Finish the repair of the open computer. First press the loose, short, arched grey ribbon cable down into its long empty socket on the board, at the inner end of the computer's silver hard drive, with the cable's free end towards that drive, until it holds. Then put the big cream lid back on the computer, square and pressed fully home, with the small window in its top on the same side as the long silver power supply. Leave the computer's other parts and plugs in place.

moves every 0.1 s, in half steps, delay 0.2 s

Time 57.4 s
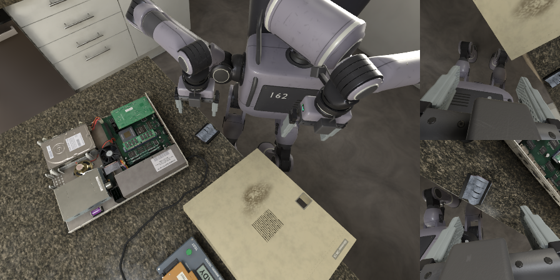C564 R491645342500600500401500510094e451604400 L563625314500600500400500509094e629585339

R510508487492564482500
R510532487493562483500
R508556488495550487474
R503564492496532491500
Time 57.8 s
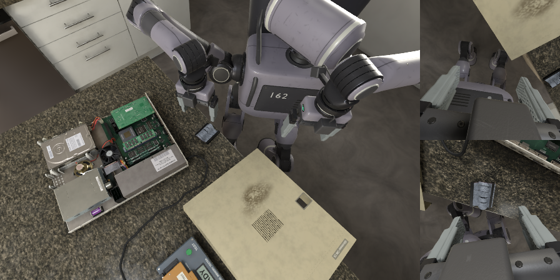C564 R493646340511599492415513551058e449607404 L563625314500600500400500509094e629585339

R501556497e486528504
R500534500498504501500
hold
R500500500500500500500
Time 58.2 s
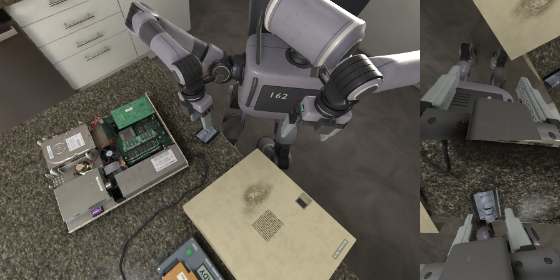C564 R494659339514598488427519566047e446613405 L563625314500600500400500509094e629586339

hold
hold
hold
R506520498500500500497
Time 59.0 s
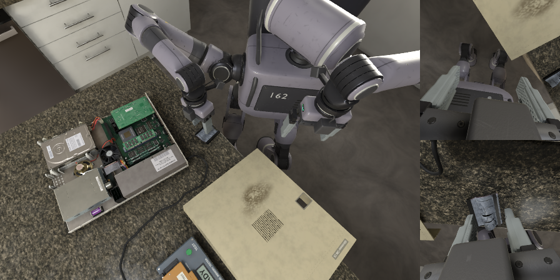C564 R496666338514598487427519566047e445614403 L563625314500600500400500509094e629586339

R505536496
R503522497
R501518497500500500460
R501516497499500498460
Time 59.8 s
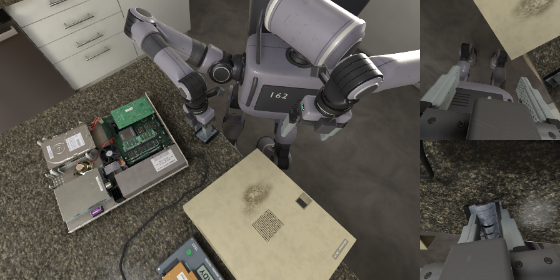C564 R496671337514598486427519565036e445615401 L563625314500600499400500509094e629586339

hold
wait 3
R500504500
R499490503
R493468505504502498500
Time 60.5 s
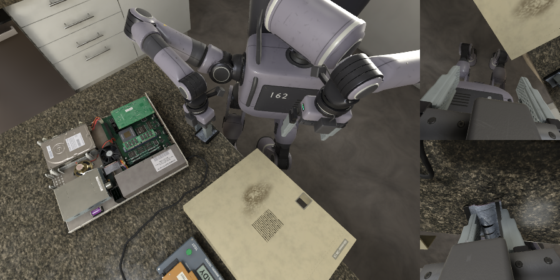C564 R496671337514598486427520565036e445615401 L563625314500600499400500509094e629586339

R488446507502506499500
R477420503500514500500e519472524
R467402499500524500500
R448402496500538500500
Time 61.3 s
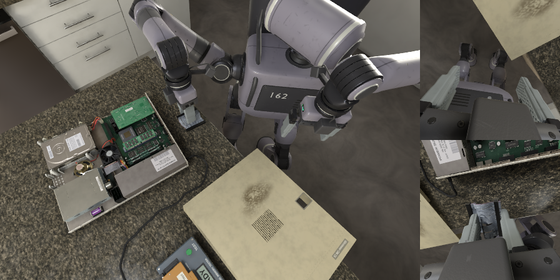C564 R478642336509598483459520589034e450609411 L563625314500600500400500509094e629585339

R386498492501570502500e513488514
R386500492501570502500e512486503
R383502491501570502500e510482493
R383502491501570502500e508480483
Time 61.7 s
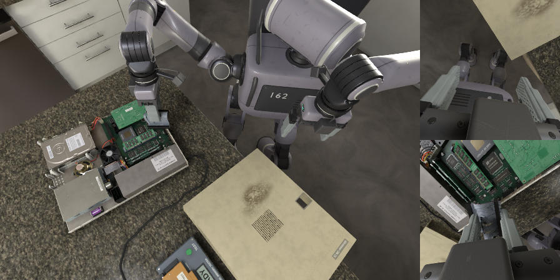C564 R454640334499598482509518598034e453606414 L563625314500600500400500509094e629585339

R383502491501570502500e507480475
R386502492499570503500
R388506491499568503500
R402524494501562502500
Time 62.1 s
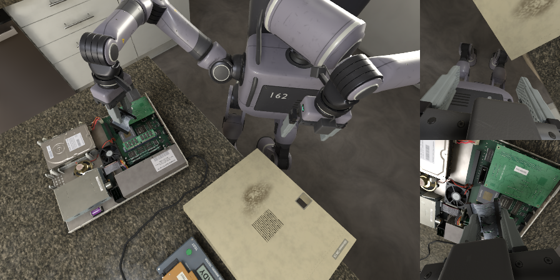C564 R432641333491598485551518584034e454603411 L563625314500600500400500509094e629586339

R421542494500552500500
R455552495500532500500
R484550498501516502500
R500532500
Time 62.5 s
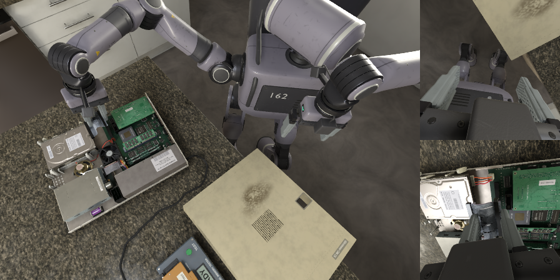C564 R413648332486598490582517554034e452603402 L563625314500600500400500509094e629586339

R502512499
R500502500
hold
R500502500
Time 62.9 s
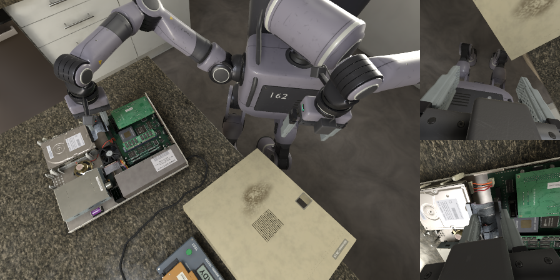C564 R413652332485598491583518552034e452603402 L563625314500600500400500509094e629586339

R500512500499498498500
R498522501501496497500
R498524501501496497500
R498522501501496497500
R498520501
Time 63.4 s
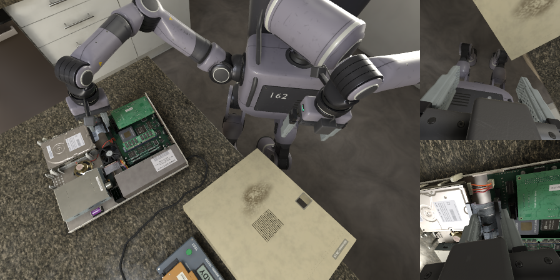C564 R412655332486599491583517554034e451605403 L563625314500600500400500509094e629586339

R498518501
R499510498
hold
hold
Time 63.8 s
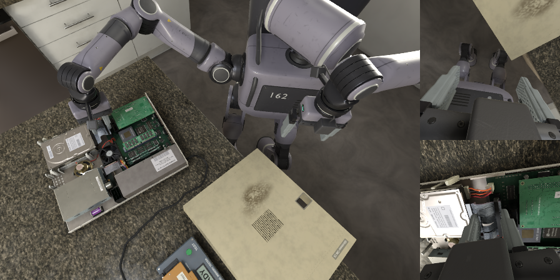C564 R412659332487599491582516555034e450607403 L563625314500600500400500509094e629586339

hold
R500506500
R500512500
R500514500
R500512500
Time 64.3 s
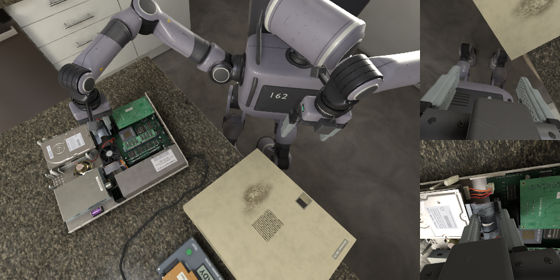C564 R412660332487599491582516555034e449607403 L563625314500600500400500509094e629586339

R500510500
R501512502
R499522503
R499536503
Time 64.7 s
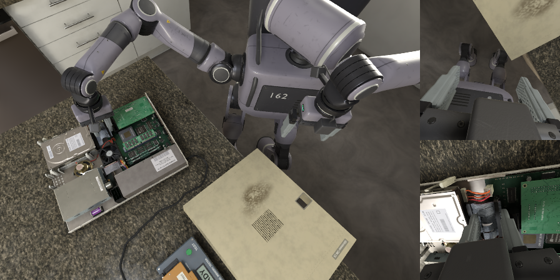C564 R412662332487599490582516555034e449608403 L563625314500600500400500509094e629586339

R498552501
R498564501
R499566503
R499558503
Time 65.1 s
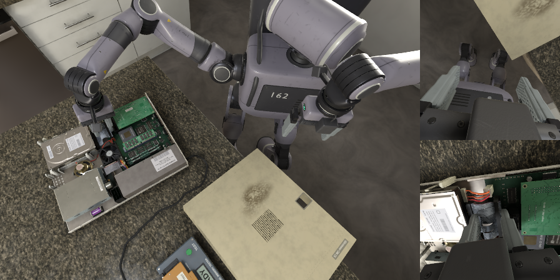C564 R412663331485598489581519555034e449608404 L564625314500600499400500509094e629585339

R499540503
R499522503
R499514503
R501506502
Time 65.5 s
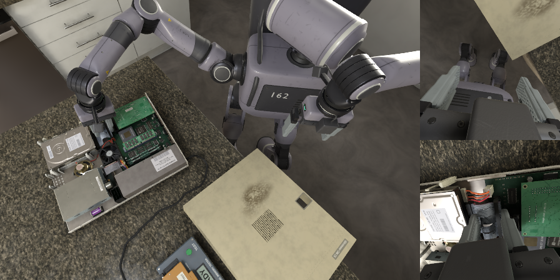C564 R412663331483598489581520555035e449608404 L564625314500600500400500509094e629586339

hold
hold
hold
R501500502
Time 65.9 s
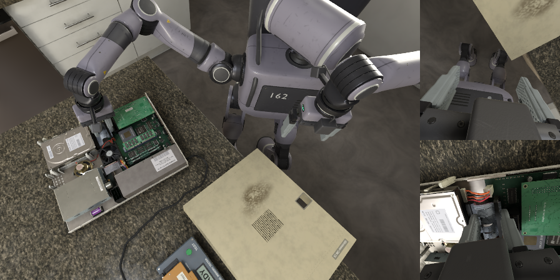C564 R412663331486599490582517555035e449608403 L563625314500600500400500509094e629586339

R500496500
hold
hold
R500496500500500500510
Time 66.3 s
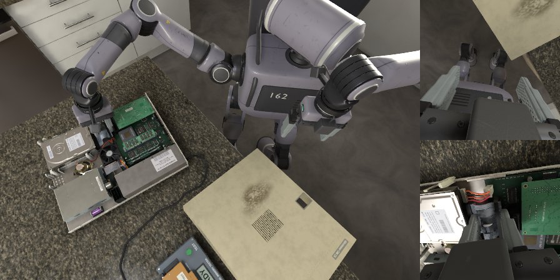C564 R412663331487599490582516555035e449608403 L563625314500600500400500509094e629586339

R499498498500500500506
R497500499
R497498499
R500484500
R508468503
R509452505
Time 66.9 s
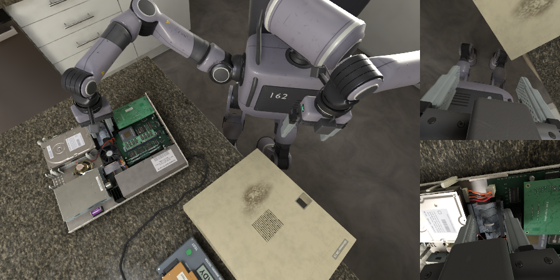C564 R412662331487599490582516555041e449608403 L563625314500600500400500509094e629586339

R509450505
R506452504
R506460504
R503480503
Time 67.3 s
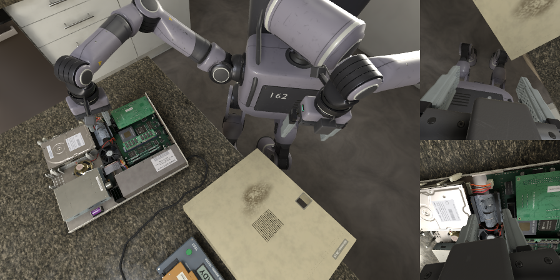C564 R413651332487599490582516555041e451604403 L563625314500600500400500509094e629586339

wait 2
R500500500
hold
R500498500e504492498 L500498500
R500490500e504484498 L500490500e502490499
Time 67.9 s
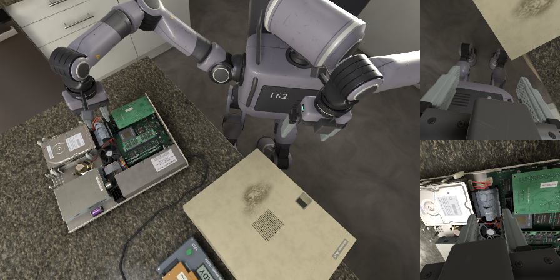C564 R414648333487599491582516555041e452603403 L563625314500600500400500509094e629586339

R500480500e500478500 L500480500e502478499
R500468500e498468501 L500468500e500468500
R500460500e500460500 L500460500e500460500
R500450500e501456497 L500450500e498456501
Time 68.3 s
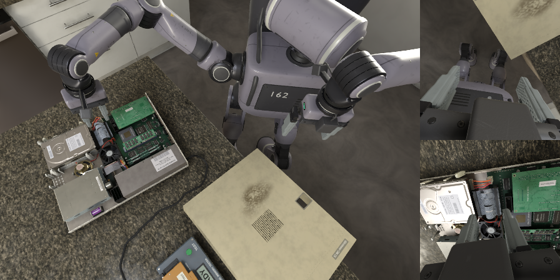C564 R414646333487599491582516555041e452600402 L563623314500600500400500509094e629583339

R500450500e501456497 L500450500e498456501
R500452500e501456497 L500452500e498458501
R500456500e502458499 L500456500e500460500
R500462500e500460500 L500462500e500460500
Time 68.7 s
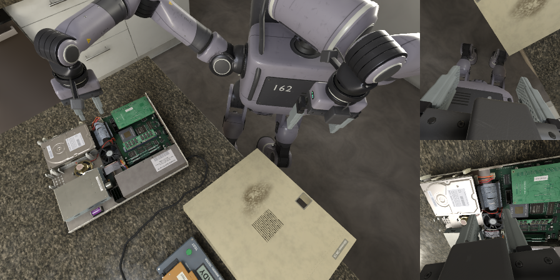C564 R414634333487599491582516555041e453589402 L563611314500600500400500509094e628572339

R500462500e500460500 L500462500e500460500
R500460500e500460500 L500460500e500460500
R500460500e500460500 L500460500e500460500
R500460500e500460500 L500460500e500460500
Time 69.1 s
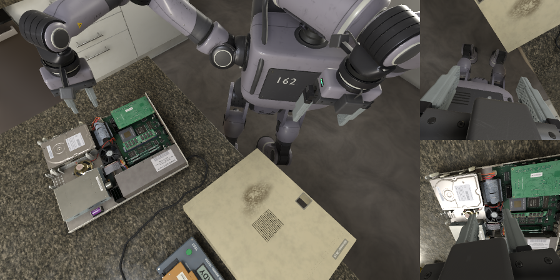C564 R414627333487599491582516555041e453582402 L563603314500600500400500509094e628565339

R500462500e500460500 L500462500e500460500
R500460500e500460500 L500462500e500460500
R500460500e500462500 L500462500e500460500
R500460500e500462500 L500460500e500460500
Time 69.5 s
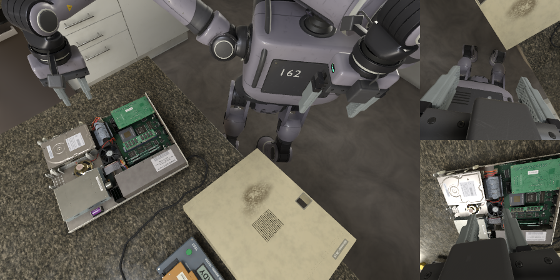C564 R414618333487599491582516555041e453573402 L563594314500600500400500509094e628557339

R500464500e498462501 L500462500e500460500
R500464500e498460501 L500462500e502460499
R500460500e500458500 L500458500e500458500
R500458500e500458500 L500458500e500458500
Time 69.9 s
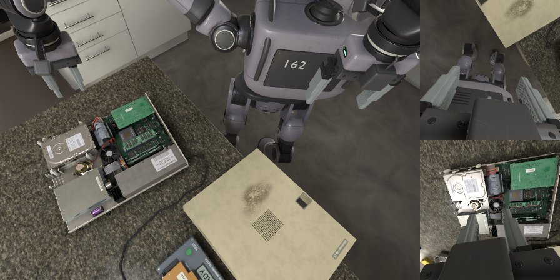C564 R414609333487599491582516555041e453565402 L563586314500600500400500509094e628548339

R500462500e500460500 L500464500e502460499
R500472500e496464502 L500472500e503460497
R500484500e496476502 L500484500e504474498
L500494500
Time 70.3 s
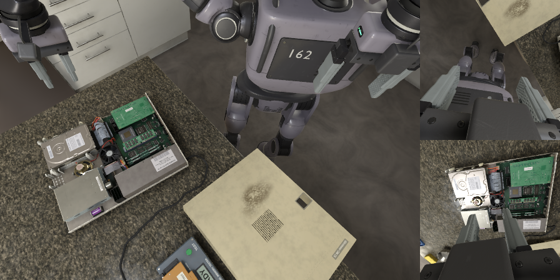C564 R414600333487599491582516555041e453556402 L563577314500600500400500509094e628539339

hold
hold
L500498500
hold
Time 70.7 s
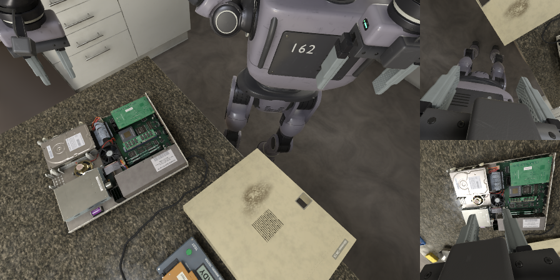C564 R414599333487599491582516555041e452553403 L563575314500600500400500509094e629536339

R507498497500502496540 L501506497499500503500
R535496490497510484540 L508524492499498509500
R568494480496522469540 L515542485500494515500
R600488470494532455540 L522560480499492522500
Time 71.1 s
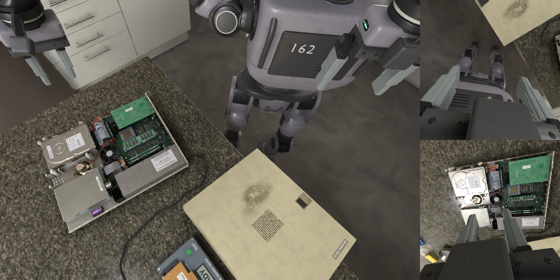C564 R415598332490599491583514554041e452553402 L563576314498600499400498509094e629536339

R620486464492538445533 L525574476497492529500e584518482
R625488462490540441500 L526582474498492531500e588526482
R625492462490542441500 L528584473498492531500e587536480
R622504461488544442500e493518529 L527584471498490531500e584542482
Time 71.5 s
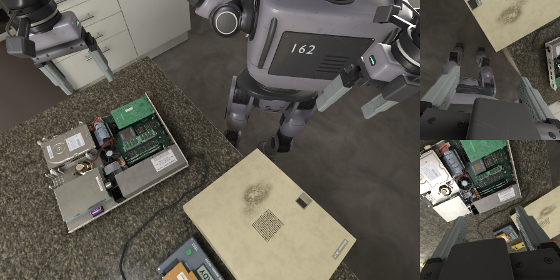C564 R441596325525595483594480527094e452553402 L569593308478597497403478503094e649540334

R619518458488546442500e492526538 L529586470497490534500e582548484
R613536459487546445500e491530541 L529584472497490534500e577552487
R606552459487548449500 L529584472497490534500e571558489
R595566462487546453500 L529584470497490534500e566562491
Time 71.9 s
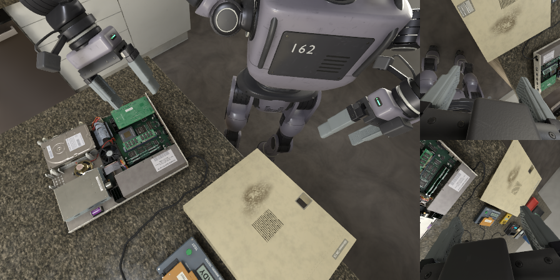C564 R467600316553576463582443500094e450558409 L575612302455589493411454496094e666551330

R586578463486546458500 L529584472499490533500e562568493
R582586463487546460500 L529584472498492531500e556574494
R578588464488544462500 L529582470496490532500e553578497
R577590465487544464500 L526584469497490534500e549594497
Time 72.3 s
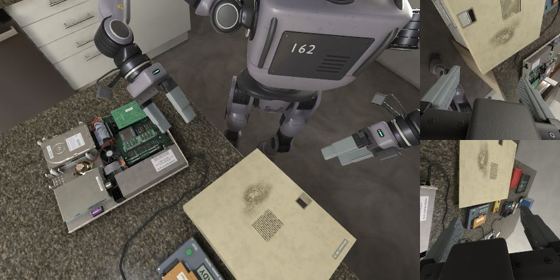C564 R485613310558556441560422484094e448563413 L581628297437577488424436492094e677561329

R572592469488542466500 L521582472498492531500
R564592473491532469500 L512578473497492528500
R553584477493518473500 L501570478497492523500
R538568486494502481500 L493558483498494516500
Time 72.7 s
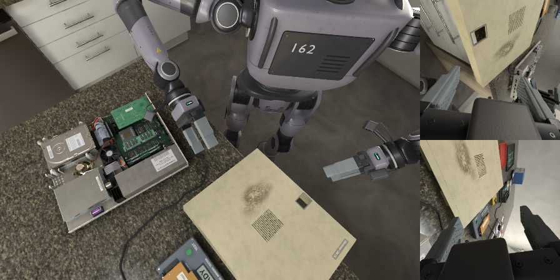C564 R504633302548533419526406477094e438588402 L586648290420557481444418489094e689588328

R525556493497492488500 L487546490500496511500
R516552496499486492500 L482536494501498508500
R510544498499484492500 L482530494501498506500
R506538499499484494500 L482524494500498504500
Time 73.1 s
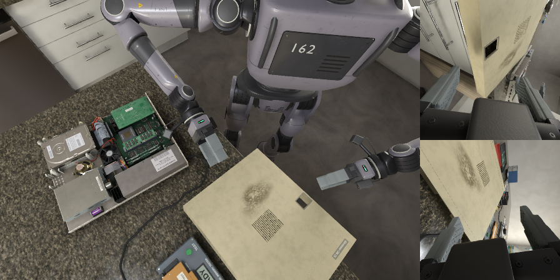C564 R510644300553525419516403481094e437599394 L584658287416550478452413488094e689600328

R504532500500486496500 L486520497
R502518499 L491510499
L497502499
R501500502 L500500500501500502500
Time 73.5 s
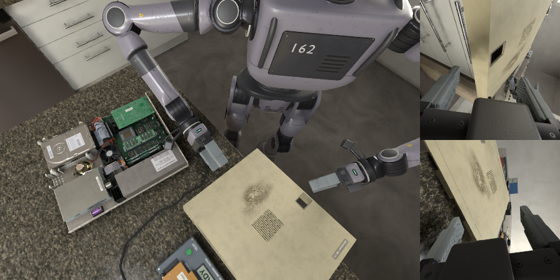C564 R512652299563522425514402483094e437604390 L580663286415547477454412488094e687607326

hold
L500500500500500500500
hold
hold
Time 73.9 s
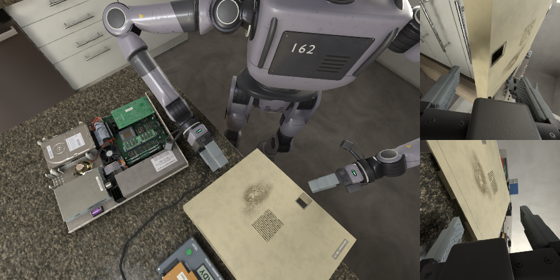C564 R512652300563522425514402483094e437604390 L581663286415547477455412488094e687608326

R504500498500498500500 L481510495
R508500499 L459522489
R509502496 L448528485
R510502498500498500500 L448528485
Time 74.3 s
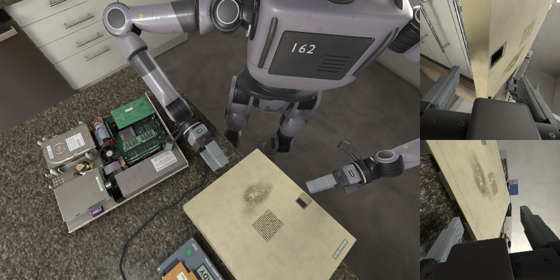C564 R513652300563522426514402483094e437604389 L576665285415547478455412488094e682609323

R511502500 L451524488
R510502498500498500500 L459518489
R510502498 L477496492
R511502495 L493474499
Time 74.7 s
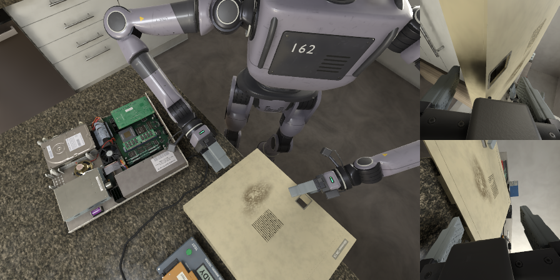C564 R515653299564522427514402483094e437606388 L566670282415547478455412488094e672611316

R520504485 L501464502
R529506470 L501468502
R533506460 L500482500
R535506459500498500500
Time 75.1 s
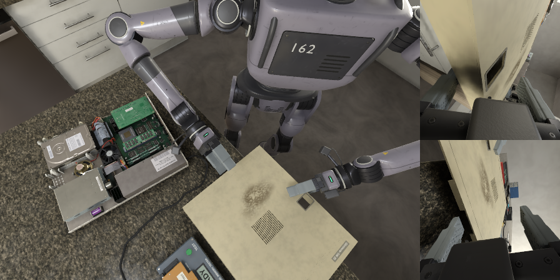C564 R519654296564522427514402483094e438610384 L565664282415547477455412488094e671604315

R533506464
R528504469500500500460
R514498481497502497460 L500498500
R502492495494500496460
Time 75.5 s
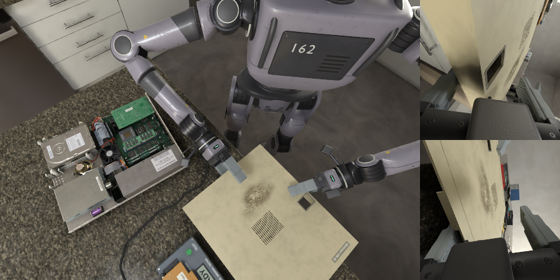C564 R526655288565522427515402483094e441616375 L565664282415547477455412488094e671603315

R497490503493500494460 L503498501
R497486503492500492468 L508500503
R497488503493500494500 L519494505
R495488504491500495460 L529486507
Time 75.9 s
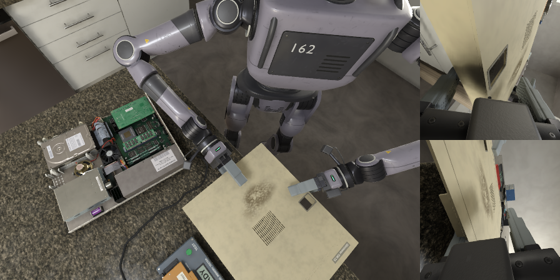C564 R527653287565516426511401487054e442618375 L565663282415547477455412488094e671603315

R497492503494500496476 L540476511
L542474512
R500500500 L527482508
L510494502
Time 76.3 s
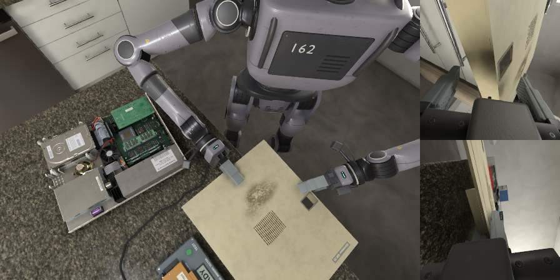C564 R526651288566510426506401492007e442619377 L573659284415547477455412488094e680601320

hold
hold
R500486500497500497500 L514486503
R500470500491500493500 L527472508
